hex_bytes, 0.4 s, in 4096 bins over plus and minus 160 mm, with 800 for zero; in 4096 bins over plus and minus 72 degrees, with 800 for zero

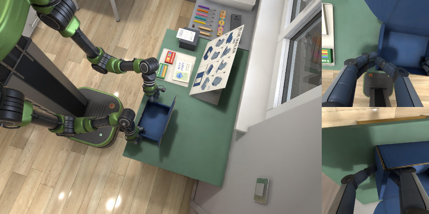R -74 1206 177, 35 93 3, 26 -13 96, 3, tips 0 -3 142, 12 18 147, -12 17 146. L 8 1119 394, 25 96 -9, -30 -1 -95, 0, tips 0 5 145, 12 -3 147, -12 -6 146. Base. Camera 1995, 3 96 29, 100 -3 0

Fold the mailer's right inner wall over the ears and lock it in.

8027F57FD800800800FEC8008008008008008008008008007FE80D7FC800800800FFF80080080080080080080080080089E930803
